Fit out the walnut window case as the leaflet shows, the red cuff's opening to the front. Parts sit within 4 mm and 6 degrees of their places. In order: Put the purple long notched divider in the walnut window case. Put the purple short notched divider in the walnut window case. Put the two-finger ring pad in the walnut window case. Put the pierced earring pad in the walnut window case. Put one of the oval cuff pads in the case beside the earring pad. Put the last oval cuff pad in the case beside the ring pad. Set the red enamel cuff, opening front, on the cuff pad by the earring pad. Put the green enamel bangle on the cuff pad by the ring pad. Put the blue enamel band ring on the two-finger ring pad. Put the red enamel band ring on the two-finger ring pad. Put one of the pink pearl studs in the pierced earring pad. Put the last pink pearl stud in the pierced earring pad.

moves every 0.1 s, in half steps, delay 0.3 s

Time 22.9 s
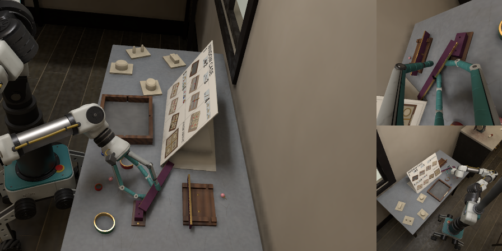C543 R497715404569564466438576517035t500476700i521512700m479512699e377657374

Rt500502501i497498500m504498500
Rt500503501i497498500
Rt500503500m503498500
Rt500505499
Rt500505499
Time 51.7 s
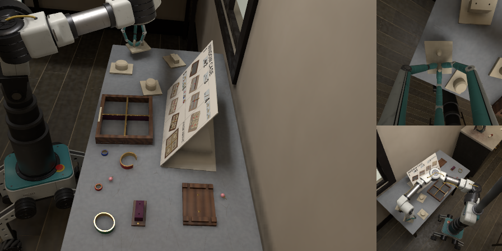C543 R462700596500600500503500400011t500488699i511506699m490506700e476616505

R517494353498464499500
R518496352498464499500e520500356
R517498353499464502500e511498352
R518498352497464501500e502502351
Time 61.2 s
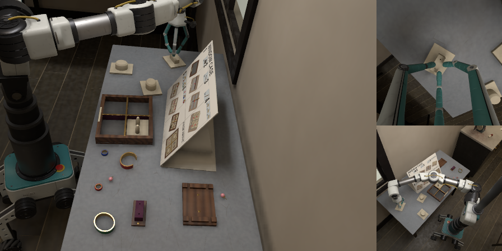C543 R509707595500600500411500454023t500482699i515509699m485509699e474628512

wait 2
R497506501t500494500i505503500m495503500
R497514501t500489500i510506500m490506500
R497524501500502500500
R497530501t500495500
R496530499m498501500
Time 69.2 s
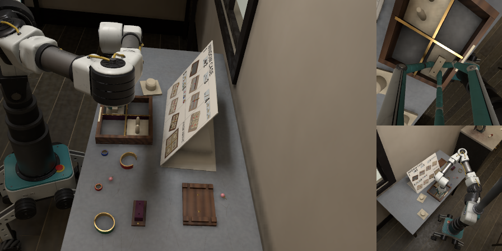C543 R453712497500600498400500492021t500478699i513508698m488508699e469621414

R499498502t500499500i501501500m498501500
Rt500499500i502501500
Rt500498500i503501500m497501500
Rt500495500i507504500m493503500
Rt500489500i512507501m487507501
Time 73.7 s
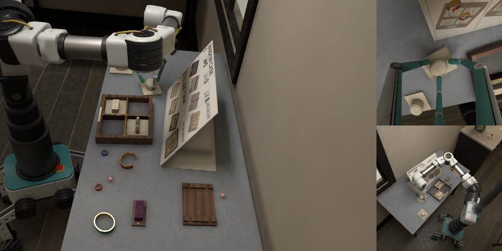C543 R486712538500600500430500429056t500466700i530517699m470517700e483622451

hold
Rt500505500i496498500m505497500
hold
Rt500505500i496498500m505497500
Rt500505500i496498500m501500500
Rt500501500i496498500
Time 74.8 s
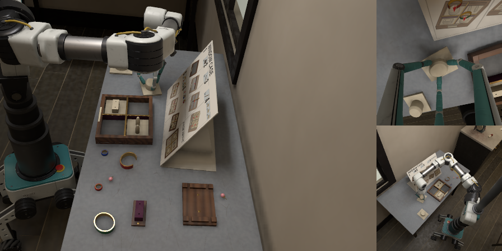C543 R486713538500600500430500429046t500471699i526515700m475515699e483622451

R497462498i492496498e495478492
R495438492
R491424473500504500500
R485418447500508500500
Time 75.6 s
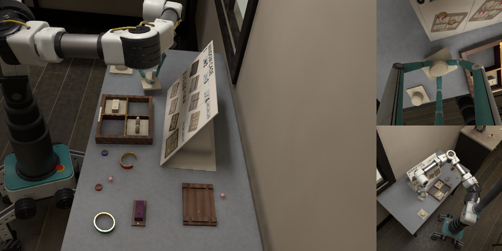C543 R485699531500600500427500431044t500472699i525515699m476514699e480615443

R469496379499516502500
R471504390497516501500e444518392
R476512413497512501500e452518413
R483520439497510501500e465514441
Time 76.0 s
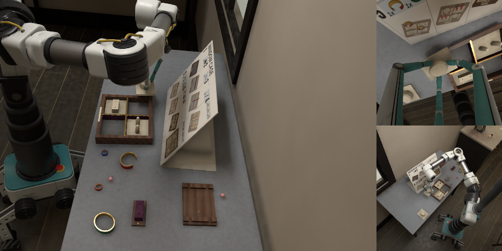C543 R480696509500600501421501439044t500472699i525515699m476514699e473616423

R488528463
R494528484
R494524494
hold
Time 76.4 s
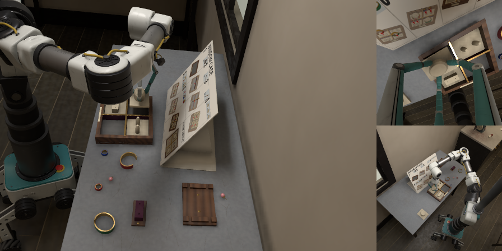C543 R478699499500600500418500443043t500472699i525515699m476514699e466619412

hold
hold
hold
hold
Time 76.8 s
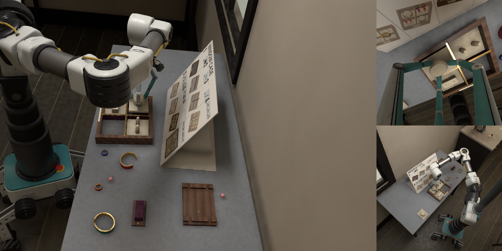C543 R477702498500600500418500443043t500472699i525515699m476514699e466620411

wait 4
R499502502
R499506502
R496510502i493495498m507497499
R496512502
R496516502
R497518501
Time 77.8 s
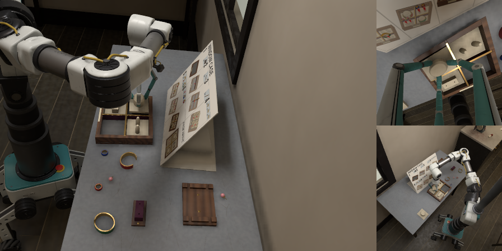C543 R477703498500600500418500443043t500473699i525514699m476514699e466620411

R497522501
R497524501
R497524501500500500500
R497522501
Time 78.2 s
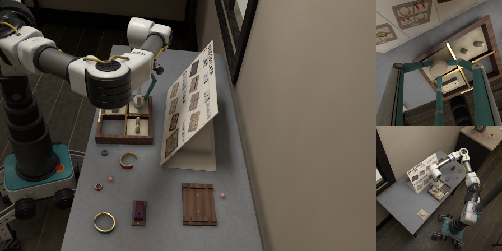C543 R477706498500600500418499443043t500473699i525514699m476514700e467621411

hold
hold
hold
Rt500504499i492497497m506496498
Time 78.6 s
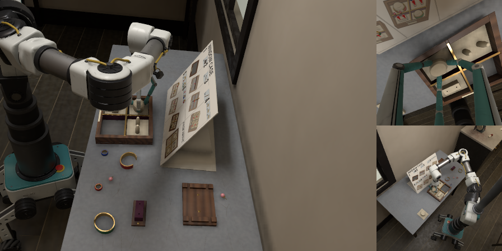C543 R477710498499600500418499443043t500473699i525514699m476514700e467623412

hold
hold
Rt500502500i497498500m504498500
Rt500501500i501500501m500501500
Rt500499500
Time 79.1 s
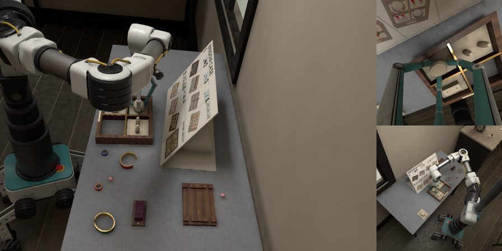C543 R477711498499600500418499443043t500472699i524514698m476514699e467623412

Rt500498500i501500500m499501500
Rt500497500i502501500m498501500
R498498503t500497500i502501500m497501500
Rt500497500i503502500m497502500
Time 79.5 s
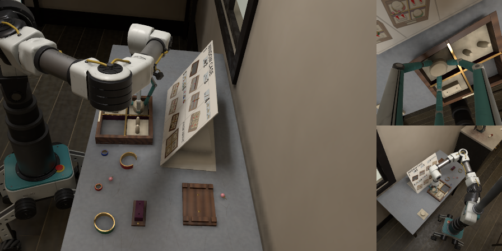C543 R477711498499600500418499443046t500471699i526515699m475515700e467623412

Rt500497500m496502500
R497498501
hold
R497492501
R497482501
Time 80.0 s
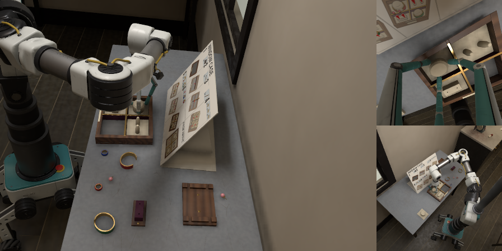C543 R477711498499600500418499443055t500466699i529517699m471517700e467623412

R495466508
R491450521500498500500
R481446543500494500500
R473454571500490500500e533470560
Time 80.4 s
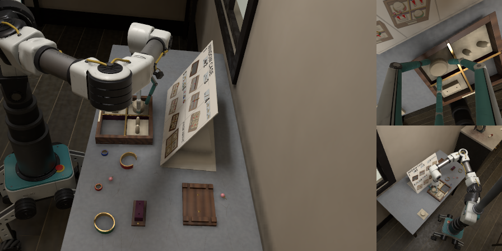C543 R477709498499600500418499443056t500466699i530517699m470518700e467623412

R461468596500488500500e544466586
R456480615500486500500
R451488623500484500500
R447494628500484500500
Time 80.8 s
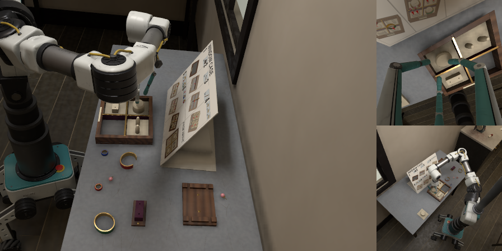C543 R473701510500600500421499439056t500466699i530517699m470518700e472618420

R447496632500482500500e541488634
R446498634502482501500e532488638
R446498634503482499500e522486638
R448498631503484499500
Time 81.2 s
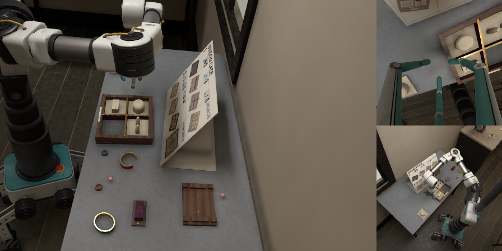C543 R466700527499600499426499433056t500466699i530517699m470518700e480614442

R451498623501484498500
R452498614501486498500
R456500603503486499500
R460500594503488499500
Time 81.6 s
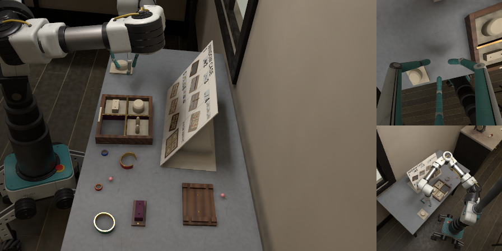C543 R458700549500600499433499426056t500466699i530517699m470518700e483612466

R468504577502490501500
R475510560
R484516540500496500500
R490522520
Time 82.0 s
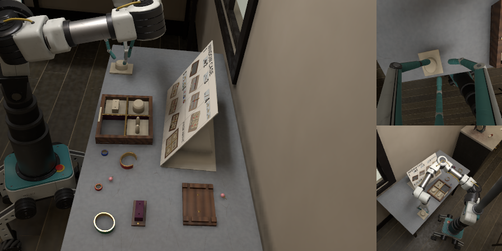C543 R451701566500600500439499421056t500466699i530517699m470518700e482613483

R496520507
hold
hold
R497500501
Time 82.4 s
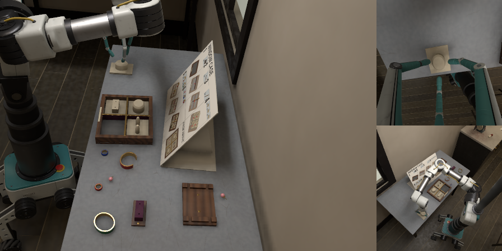C543 R450704569500600500440499420056t500466699i530517699m470518700e481615488

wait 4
R496508502
R498518503501500498500
R497532505
R498536503
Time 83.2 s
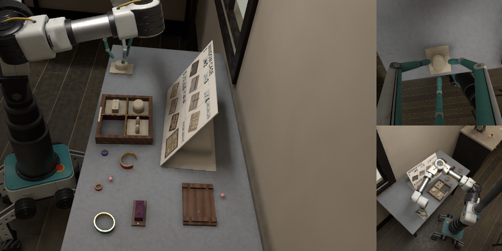C543 R450705569500600500440500420056t500466699i530517699m470518700e481615488

R496536502
R497530501
R497520501
hold
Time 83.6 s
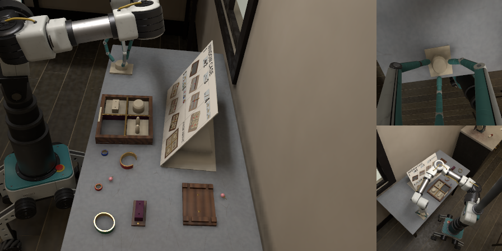C543 R450710570500600500440500420056t500466699i530517699m470518700e482618489

hold
hold
Rt500502500i498499500m503498500
Rt500504500i496498500m504497500
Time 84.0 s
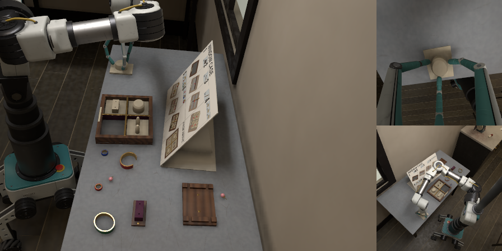C543 R450713570500600500440500420056t500466699i530517699m470518700e482620490

Rt500504500i496498500m505497500
Rt500504500i496498500m505497500
Rt500504500i496498500m505498500
Rt500502500i497498499m503498499
Rt500505499i492495498m508495498
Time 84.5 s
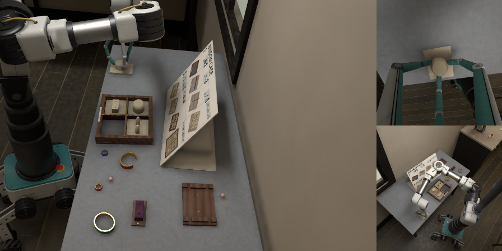C543 R450713570500600500440500420046t500471699i526515700m475515700e482620490

hold
R499496502m508496498
R497486501e498492499
R498474499e498480492
R498450492500496500500t500505499m507496498
R498432477500490500500
R500424452500476500500
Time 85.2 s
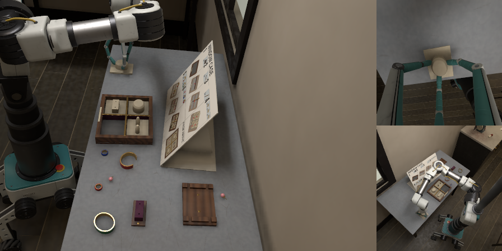C543 R450711570500600500440500420044t500471699i525514699m476514700e482618489

R502428425500464500500
R505444398500452500500
R507460380500446500500
R508476367497440501500
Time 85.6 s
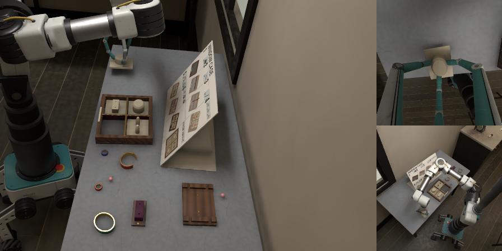C543 R450701564500600501448501414044t500471699i525514699m476514699e482613482

R508486360497436501500
R507492354497432501500e486516343
R507496354500432500500i493498498e473520337
R507498351498432499500e461520333
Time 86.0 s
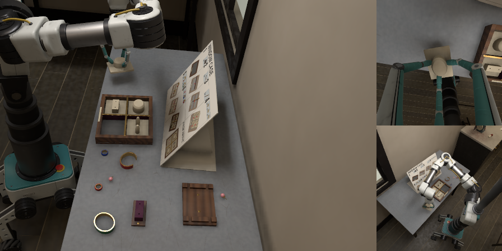C543 R452696543500600501478501402044t500471699i525514699m476514699e483612460

R507498351498432499500
R507498351497430501500
R507498354497430501500
R508498357497432501500
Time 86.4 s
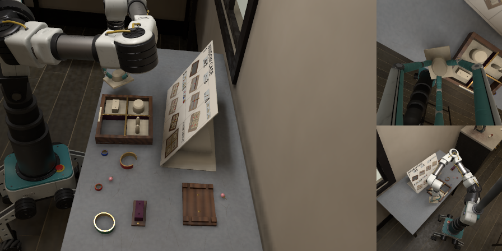C543 R454696519500600501516501401043t500472699i524514699m476514699e477615433

R507500361498434499500e390542347
R504500369498438499500
R504502381498442499500
R504504392498450499500
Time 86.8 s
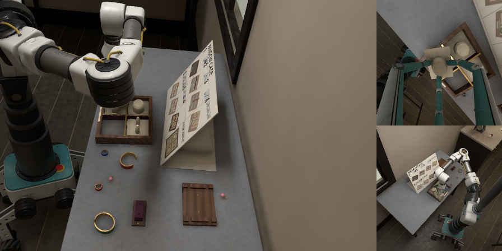C543 R456696492500600501555501417043t500472699i524514699m476514699e463622407

R504508407497456501500
R502514427497466501500
R501522451497474501500
R500526474
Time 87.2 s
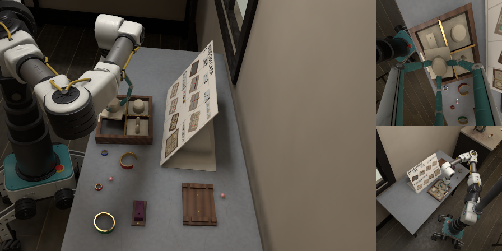C543 R457697475500600501576501435043t500472699i524514699m476514699e445629389

R498526489
R499518497
R497508501
hold
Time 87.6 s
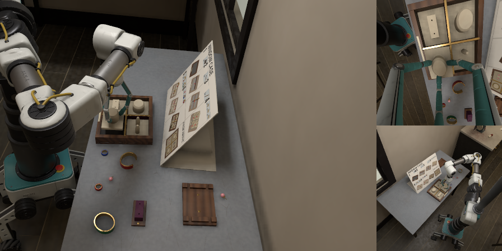C543 R457701470499600500582500442043t500472699i524514699m476514699e438632384

hold
hold
hold
hold
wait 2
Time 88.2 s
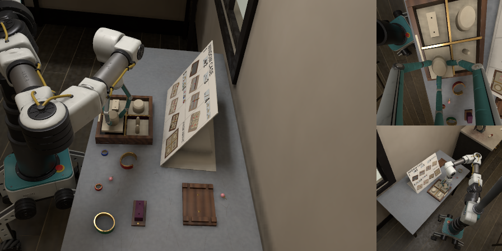C543 R457702469500600500582500442043t500472699i524514699m476513699e438632384

R499502502502498501500
R499506502
R497512501
R497512501
R497514501
R497516501
R497522501
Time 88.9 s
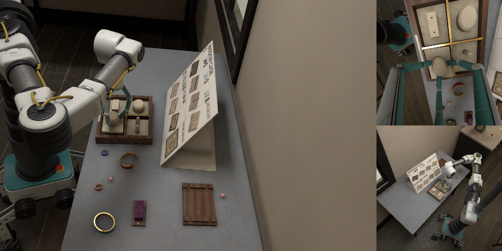C543 R457704469499600500582501443043t500472699i524514699m476513699e437633383

R496524502t500504499i495497499
R496524502
R498520503
hold
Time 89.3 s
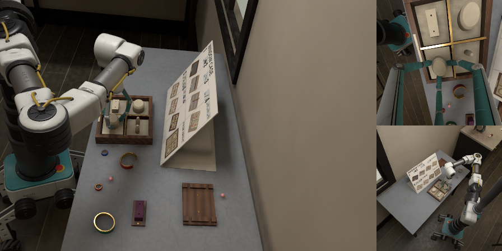C543 R457708469499600500582501443043t500472699i524514699m476514699e437633383

R499506502
hold
hold
hold
